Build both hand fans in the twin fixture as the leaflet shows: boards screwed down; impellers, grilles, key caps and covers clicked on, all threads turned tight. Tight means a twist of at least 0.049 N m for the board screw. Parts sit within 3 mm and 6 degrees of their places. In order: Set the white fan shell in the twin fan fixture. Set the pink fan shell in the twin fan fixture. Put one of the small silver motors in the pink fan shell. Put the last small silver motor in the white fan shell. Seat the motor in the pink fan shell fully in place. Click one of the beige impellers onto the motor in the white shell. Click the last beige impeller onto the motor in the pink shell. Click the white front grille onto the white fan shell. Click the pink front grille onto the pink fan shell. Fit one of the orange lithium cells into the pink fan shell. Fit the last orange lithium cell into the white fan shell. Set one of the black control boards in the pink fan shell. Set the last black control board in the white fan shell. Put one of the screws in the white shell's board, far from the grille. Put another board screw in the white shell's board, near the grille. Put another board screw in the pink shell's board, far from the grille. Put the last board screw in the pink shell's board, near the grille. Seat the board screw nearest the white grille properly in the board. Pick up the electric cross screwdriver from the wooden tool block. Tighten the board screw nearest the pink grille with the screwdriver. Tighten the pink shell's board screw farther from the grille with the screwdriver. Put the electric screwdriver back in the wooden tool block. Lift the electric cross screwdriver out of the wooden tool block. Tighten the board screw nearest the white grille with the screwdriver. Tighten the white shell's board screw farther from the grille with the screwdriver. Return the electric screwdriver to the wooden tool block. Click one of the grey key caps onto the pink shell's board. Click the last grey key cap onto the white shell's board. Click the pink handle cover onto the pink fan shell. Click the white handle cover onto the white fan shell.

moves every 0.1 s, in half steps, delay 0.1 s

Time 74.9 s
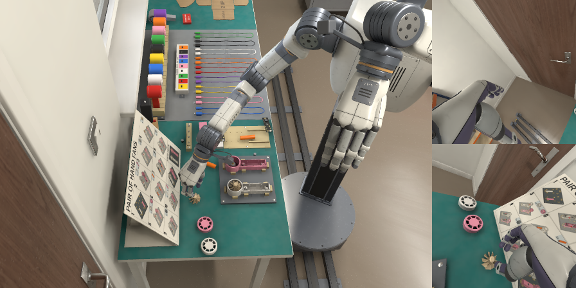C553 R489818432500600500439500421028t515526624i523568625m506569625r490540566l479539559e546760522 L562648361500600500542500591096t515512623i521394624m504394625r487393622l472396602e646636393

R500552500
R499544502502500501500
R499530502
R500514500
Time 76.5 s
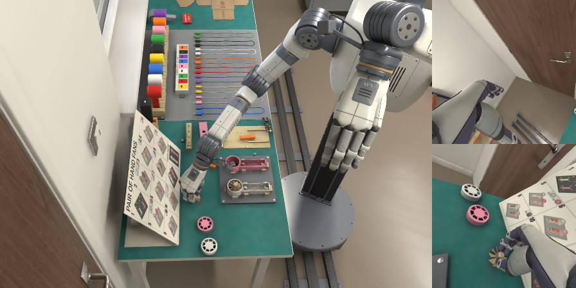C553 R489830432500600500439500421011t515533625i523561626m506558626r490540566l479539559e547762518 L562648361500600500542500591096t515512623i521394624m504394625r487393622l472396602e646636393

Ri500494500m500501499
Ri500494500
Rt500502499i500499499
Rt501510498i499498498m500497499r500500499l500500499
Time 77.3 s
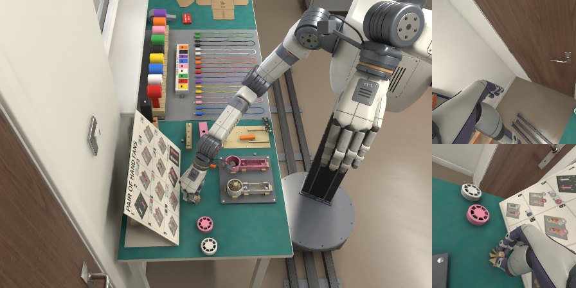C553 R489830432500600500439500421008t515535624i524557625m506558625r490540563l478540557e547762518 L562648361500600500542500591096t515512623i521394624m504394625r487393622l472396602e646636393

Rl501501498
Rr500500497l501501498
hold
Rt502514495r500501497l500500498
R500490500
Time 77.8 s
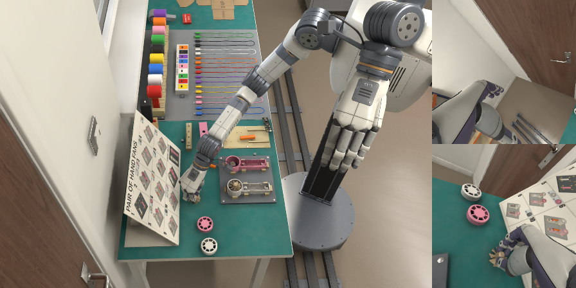C553 R489830432500600500439500421007t515535624i524557626m505556624r490540560l479541554e547762518 L562648361500600500542500591096t515512623i521394624m504394625r487393622l472396602e646636393

R502476501
R511458512500502500500i498491496r500501498l500501498
R527448527
R546444545500504500500
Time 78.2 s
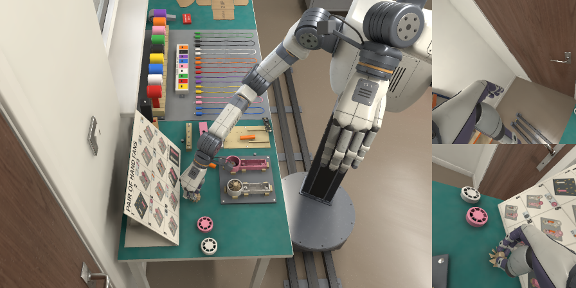C553 R489826433500600500439500421007t515535624i524557626m505557624r490541558l478541553e547762520 L561648361500600500542500591096t515512623i521394624m504394625r487393622l472396602e646636393

R561444558500506500500t502515495i498490496r500501499
R571454565500506500500t502517494i498489496m500494497
R577470570500506500500t502519493i497488495m500493496r500502499
R580486576501506498500m500492496
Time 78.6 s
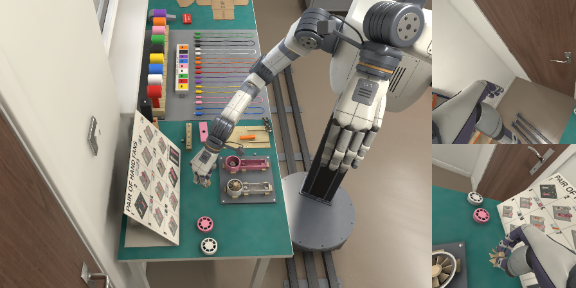C553 R500815443499600500436499423007t515535624i524557625m505557624r490542556l478542551e556760534 L562648362500600500542500591096t515512623i521394624m504394625r487393622l472396602e646636393

R582496577501506498500t503520493i497488495
R579500574500506500500
R579502574500506500500
R566504562500506500500t502513495i498491496m500495498
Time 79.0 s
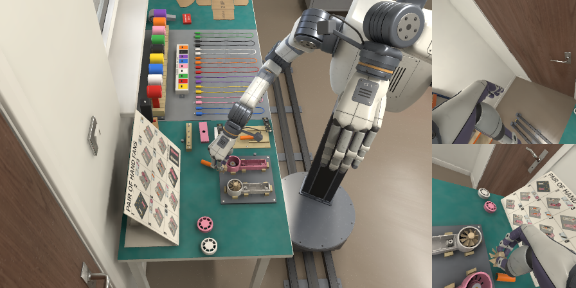C553 R516813458499600500433500426006t515535624i524557625m506556624r490543556l478542551e573755548 L561648361500600500542500591096t515512623i521394624m504394625r487393622l472396602e646636393

R544512541
R524514522
R509510508t502514496
hold
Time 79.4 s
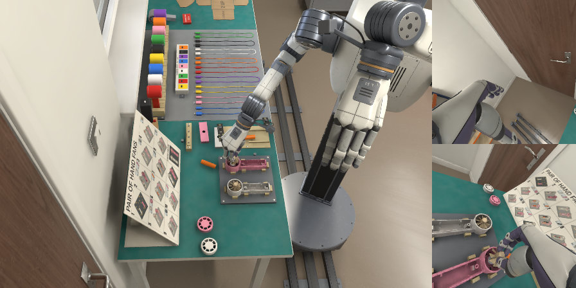C553 R526815468499600500431499428007t515535624i524557625m506557624r490543556l478542551e585750555 L562647362500600500542500591096t515512623i521394624m504394625r487393622l472396602e646636393

R498502499
hold
hold
R497510500
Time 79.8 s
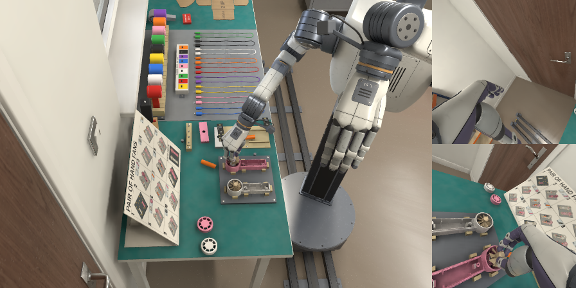C553 R526815468499600500431500428007t515535624i524557625m506557624r490543556l478542551e585749555 L562648361500600500542500591096t515512623i521394624m504394625r487393622l472396602e646636393

R497518500501500498500
R497524500
R498520499
R500514500
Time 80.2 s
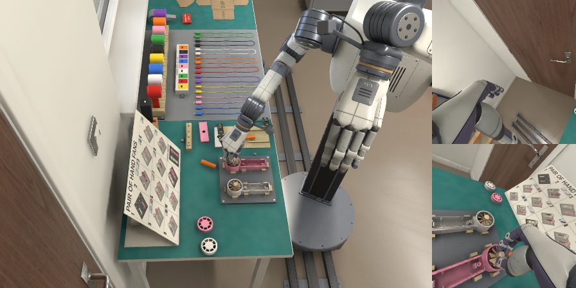C553 R526818468500600501431501428007t515535624i524557625m506557624r490543556l478542551e585750554 L562648361500600500542500591096t515512623i521394624m504394625r487393622l472396602e646636393

hold
hold
hold
R500506500
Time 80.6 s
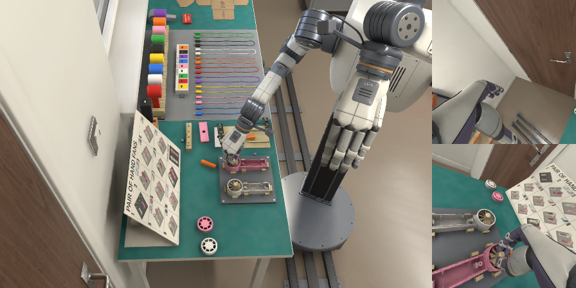C553 R526820468500600501431501428007t515535624i524557625m506557624r490543556l478542551e585751553 L562648361500600500542500591096t515512623i521394624m504394625r487393622l472396602e646636393

R500512500e494500501
R500516500e492500501
R500518500t502515495i498490497e494500501
R500524503t503517494i497489497m500494498e496502499
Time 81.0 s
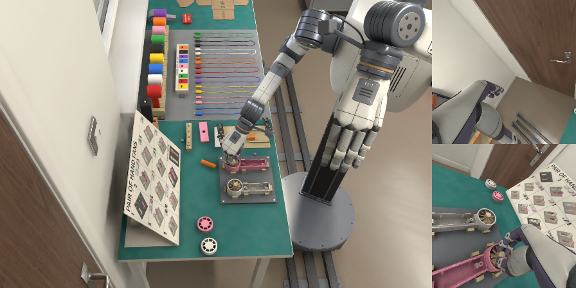C553 R526821468499600500431500428007t515535624i524556625m506556624r490543556l478542551e584751553 L562647362500600500542500591096t515512623i521394624m504394625r487393622l472396602e646636393

R500530503t503520493i497488496m500493497e493502499
Rt503521492i498490496m500493496e493502499
hold
Rm500493497
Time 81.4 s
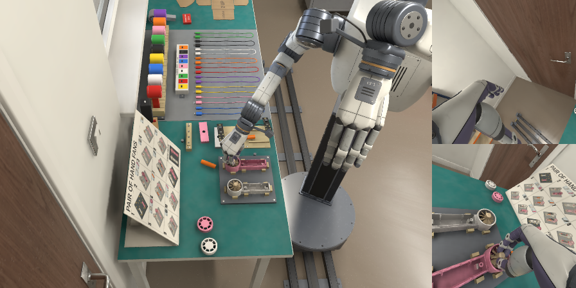C553 R526821468499600500431499428007t514534624i523555625m505555624r490543556l478542551e582750554 L563647362500600500542500591096t515512623i521394624m504394625r487393622l472396602e646636393

hold
hold
R502520504
R502512504
R502504504
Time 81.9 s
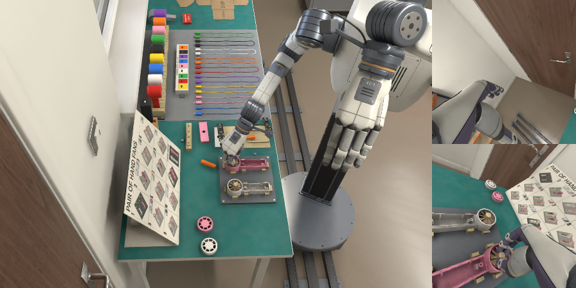C553 R526821468499600500431499428006t514534624i524555625m506555624r490543556l478542551e582750554 L562647362500600500542500591096t515512623i521394624m504394625r487393622l472396602e646636393

R502498504t502516495i498493498m500495498
R502498501t501505499i499497499m500498499
R502498501t500498500i500500499m500501499
Rt500496500i500502499m500503499
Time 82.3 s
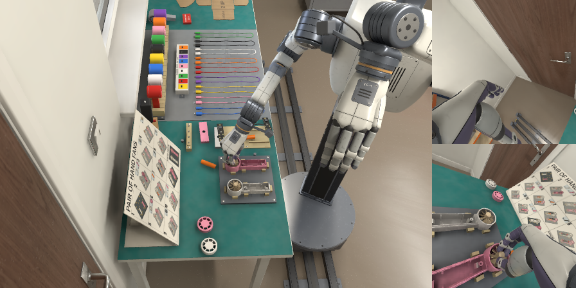C553 R526821468500600501431500428007t515534624i524556625m506556625r490543556l478542551e582750555 L561648361500600500542500591096t515512623i521394624m504394625r487393622l472396602e646636393

Rt500495500i500504500m500505500
Rt500493500i500509500m500509501r500498504l501498502
Rt500496500r500499503l501497503
Rm501505501r500498507l500498505
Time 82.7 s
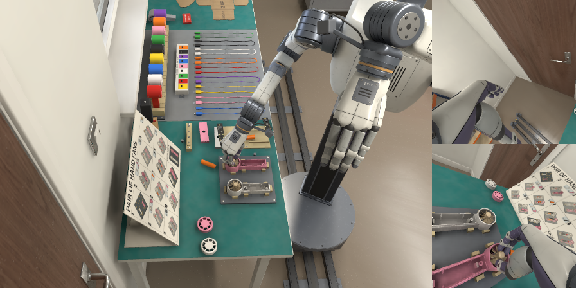C553 R526821468500600501431501428018t514529624i524561625m506561624r490543556l478541551e582750555 L562647361500600500542500591096t515512623i521394624m504394625r487393622l472396602e646636393

Rt501501500r500499504
Rl500500503
Ri500500501r500500502
Rl501500502
Rr500500502
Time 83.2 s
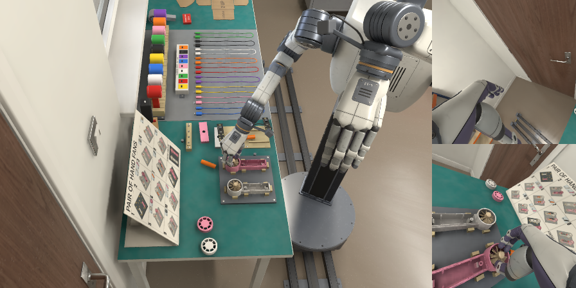C553 R526821468500600501431501428024t515527624i524566625m507566625r490541563l478539557e582750555 L562648361500600500542500591096t515512623i521394624m504394625r487393622l472396602e646636393

Rr499500502l500500502
R498494493t500488500i499512500m500512500
R495482483t500476500i500524500m500524500r500499501l500500501
R489476457500502500500t500477500i500523500m500523500r500499501
R480482427
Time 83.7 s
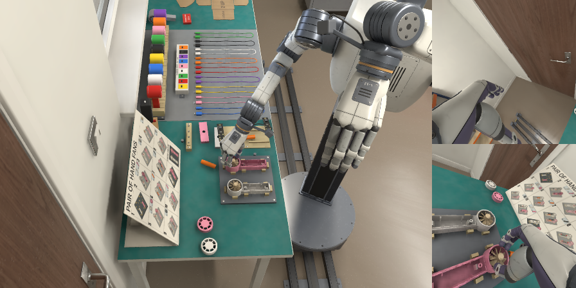C553 R526819467500600501431501428044t515518625i524577626m507577626r490541565l478539559e582750554 L562648362500600500542500591096t515512623i521394624m504394625r487393622l472396602e646636393

R474488399498502499500t500494500
R470492388500502500500
R470494388
R470496388499502502500
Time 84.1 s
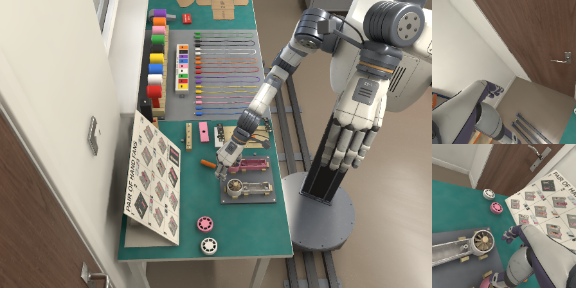C553 R521816449500600500430501429074t515502624i524591626m507591625r490540566l479539559e576760540 L562648361500600500542500591096t515512623i521394624m504394625r487393622l472396602e646636393

R469496389
R470498391500504500500
R470500388
R471502386e451510398
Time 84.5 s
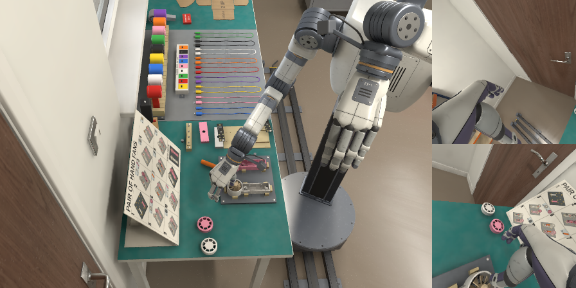C553 R515815427500600500429500430074t515502625i524591626m507591625r490540566l479539559e569768518 L562647362500600500542500591096t515512623i521394624m504394625r487393622l472396602e646636393

R470502388499502502500e439498407
R468504391499504502500e449492404
R469504392
R472506392e463482397
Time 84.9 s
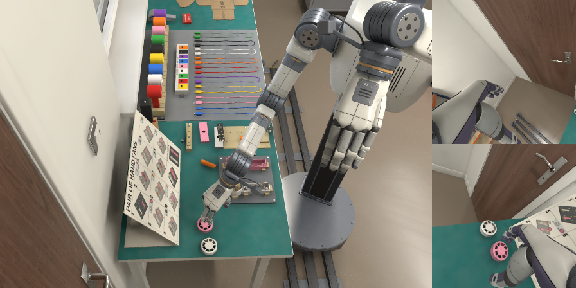C553 R509816405500600501427500431074t515502625i524591626m507591625r490540566l479539559e559769498 L561648361500600500542500591096t515512623i521394624m504394625r487393622l472396602e646636393

R478506407e460476416
R482504431499502502500e471478438
R490502458
R497502482
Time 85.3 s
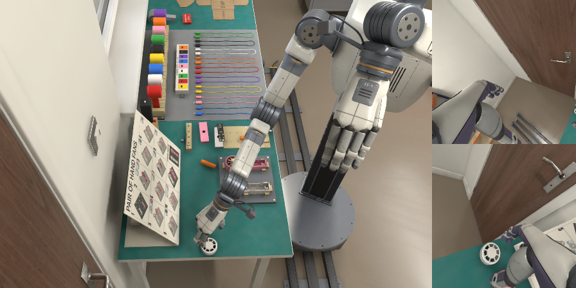C553 R504817386500600501427500432074t515502625i524591626m507591625r490540566l479539559e552765480 L562648361500600500542500591096t515512623i521394624m504394625r487393622l472396602e646636393

R500500497
hold
hold
R497520500
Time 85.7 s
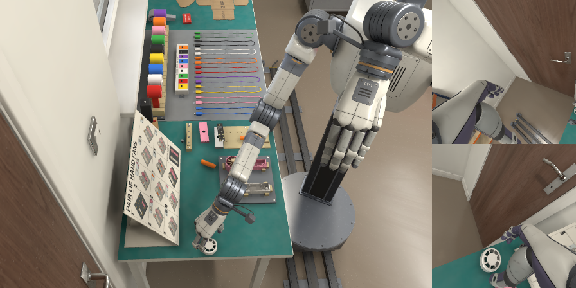C553 R504817383499600500426499432074t515502625i524591626m507591625r490540566l479539559e552764478 L562648362500600500542500591096t515512623i521394624m504394625r487393622l472396602e646636393

R496540499500500497500
R497556500
R498558499e493496489
R500550500e488494493
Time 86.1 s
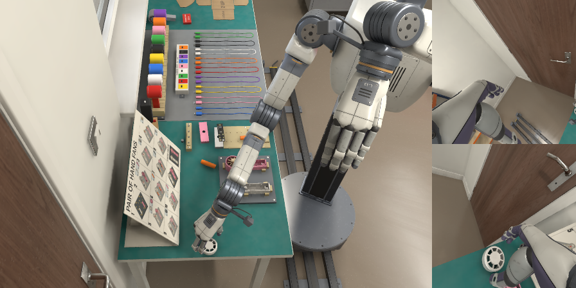C553 R503824383501600500426500432074t515502625i524591626m507591625r490540566l479539559e552764476 L562648361500600500542500591096t515512623i521394624m504394625r487393622l472396602e646636393

R497534500e485494496
R500516500e493498499
Re497500500
R500500500500502500500
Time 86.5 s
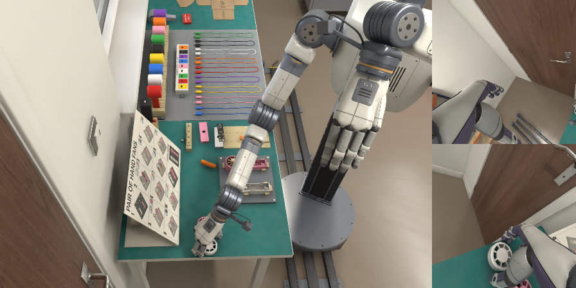C553 R503832383501600500426500432074t515502625i524591626m507591625r490540566l479539559e550763475 L562648361500600500542500591096t515512623i521394624m504394625r487393622l472396602e646636393

Rt500504500i500497500m500495500
hold
Rt500504500m500495500
Rt500504500i500497500m500495500
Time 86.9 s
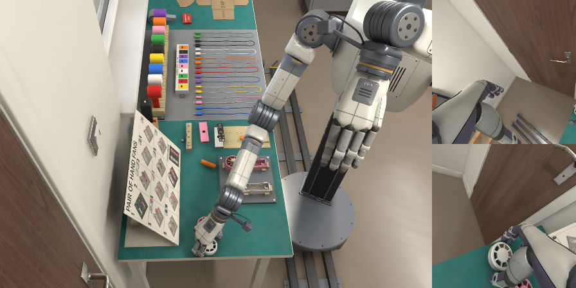C553 R503832383501600500426500433068t515505625i524589626m507588625r490540566l479539559e550763475 L562648361500600500542500591096t515512623i521394624m504394625r487393622l472396602e646636393

Rt500504500i500497500m500495500
Rt500504500i500497500m500495500
Rt500504500i500496500m500495500
Rt500504500m500495500
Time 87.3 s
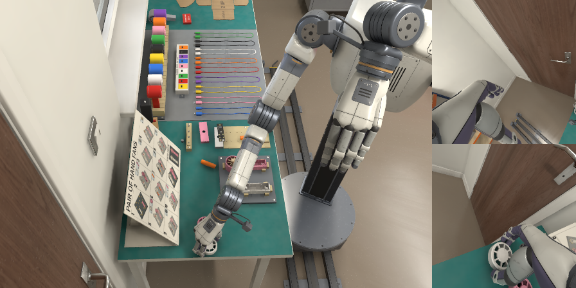C553 R503832383501600500426500433059t515510625i524585626m507581625r490540566l479539559e550763475 L562648361500600500542500591096t515512623i521394624m504394625r487393622l472396602e646636393

Rt500504500i500496500m500495500
Rt500499500i500496500m500500499
Ri500496500m500501500
Ri500495500
Ri500494500
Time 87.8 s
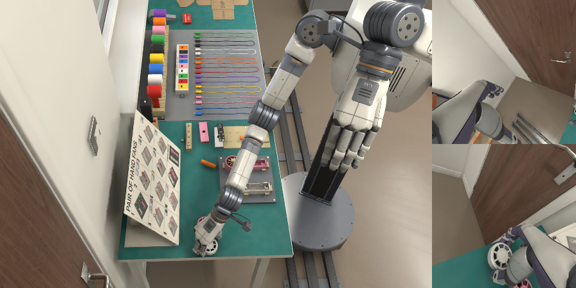C553 R503832383501600500426500433056t515509625i524580626m507580625r490540566l479539559e550763475 L562648361500600500542500591096t515512623i521394624m504394625r487393622l472396602e646636393

Rt500509499i499496499m500496499
Rt502529496i498488498m499487497r500501498l500500498
Rt504546487i498480495m499479493r500500497l501500497
Rt505549484i498475494m499477493
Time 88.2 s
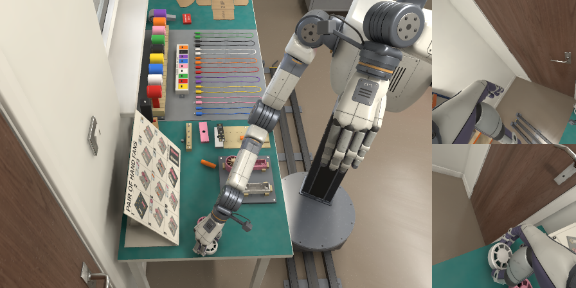C553 R503832383501600500426500433051t515512624i524578626m506578625r490540565l478539558e550763475 L562648361500600500542500591096t515512623i521394624m504394625r487393622l472396602e646636393

Rt505549483i498473493m500475492r500500497l501501497
Ri497472492r500500497
Rm499475491l501500498
Rt505549482r500500497l500500498
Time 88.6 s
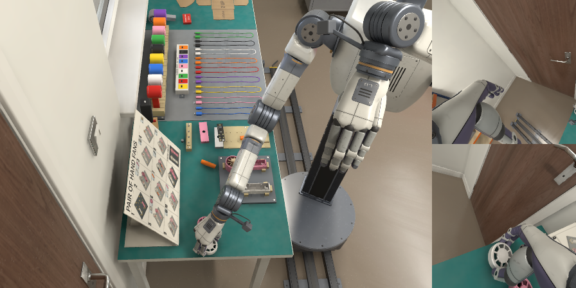C553 R503832383501600500426500433050t515513625i525577625m507578625r490540561l479540555e550763475 L562648361500600500542500591096t515512623i521394624m504394625r487393622l472396602e646636393

hold
R502490501i497473493r500501497l500500498
R500476503
R506458515r500501498l500501498
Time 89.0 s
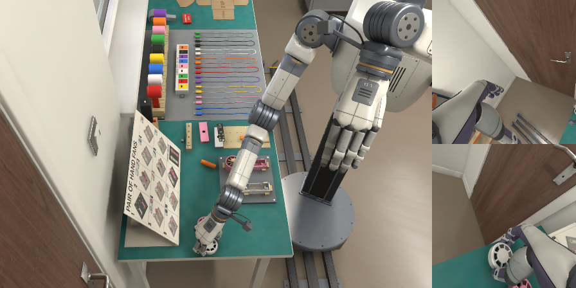C553 R503830383501600500426500433050t515513625i524577625m505578625r490541558l479540553e550763475 L562648361500600500542500591096t515512623i521394624m504394625r487393622l472396602e646636393

R513448534500502500500
R524442556
R533438573500504500500t504549482r500501499l500501499
R536444586500504500500
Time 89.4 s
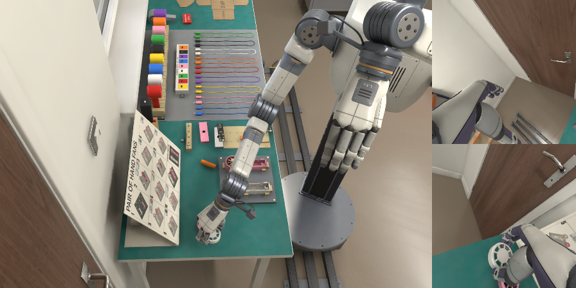C553 R506820391500600500425500434050t515513625i524577625m505578625r490541557l478541551e551765484 L561648361500600500542500591096t515512623i521394624m504394625r487393622l472396602e646636393

R539456594500504500500
R543472599501504498500r499501499
R543486602501504498500e526498604
R545498603501504498500e529492604
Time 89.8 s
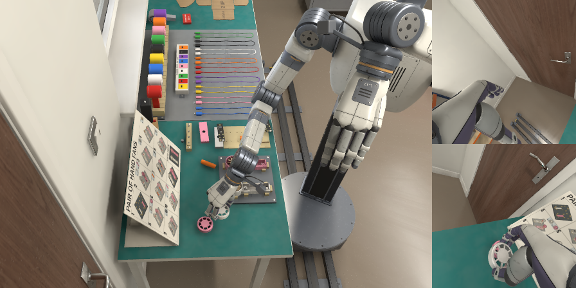C553 R514812410500600499423500436050t515513625i524577625m505578625r490542556l478541551e555768504 L562648361500600500542500591096t515512623i521394624m504394625r487393622l472396602e646636393

R543502605500504500500e535486606
R545504603500504500500e542482601
R543508599500504500500e544476595
R537514582e539476576
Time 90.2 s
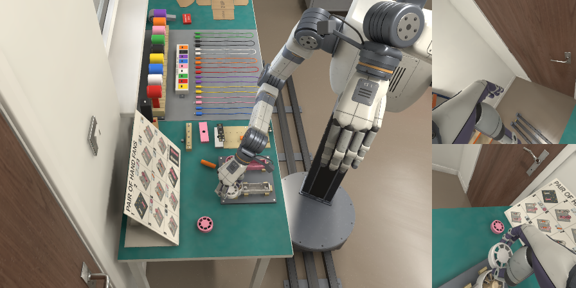C553 R523812431500600499421500438050t515513625i524577625m505578625r490543556l478542551e562765525 L562648361500600500542500591096t515512623i521394624m504394625r487393622l472396602e646636393

R524522553501502498500e529482547
R510522526e516490521
R504514508e506496508
Re502500501
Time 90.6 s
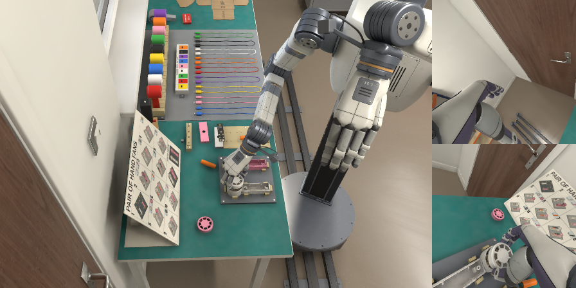C553 R527815441501600499420500439050t515513625i524577625m505578625r490543556l478542551e568761536 L562647362500600500542500591096t515512623i521394624m504394625r487393622l472396602e646636393

hold
hold
R498508499500502500500
R495516496500504500500
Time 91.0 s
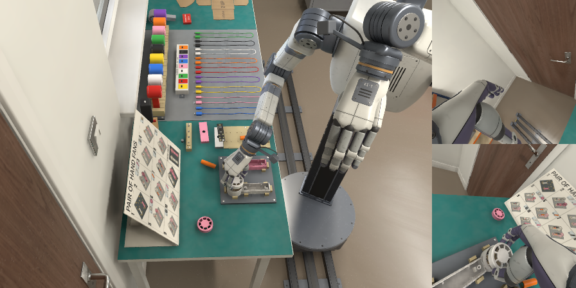C553 R527816441501600499420500439050t515513625i524577625m505578625r490543556l478542551e569761536 L562648361500600500542500591096t515512623i521394624m504394625r487393622l472396602e646636393

R497518495
R498516496
hold
hold
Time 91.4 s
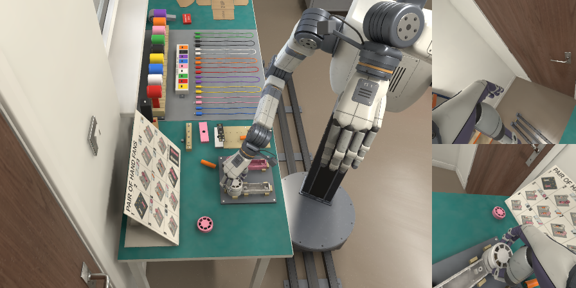C553 R527819440501600500419500441050t515513625i524577625m505578625r490543556l478542551e570762535 L562648361500600500542500591096t515512623i521394624m504394625r487393622l472396602e646636393

hold
R500506500
R500514500
R500518500
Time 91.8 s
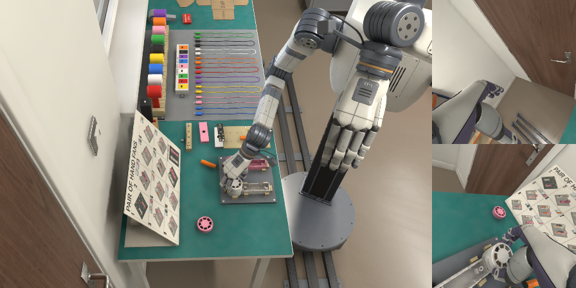C553 R527820440501600499419500441050t515513625i524577625m505578625r490543556l478542551e570762535 L562648362500600500542500591096t515512623i521394624m504394625r487393622l472396602e646636393

R502522501
R500528503
R500532503
R500532503
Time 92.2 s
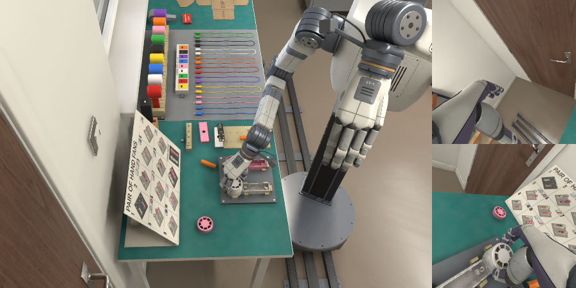C553 R527820440500600498419499441050t514512624i524576625m505577624r490543556l478542551e570762534 L562647362500600500542500591096t515512623i521394624m504394625r487393622l472396602e646636393

hold
hold
hold
R501534506
R501538506
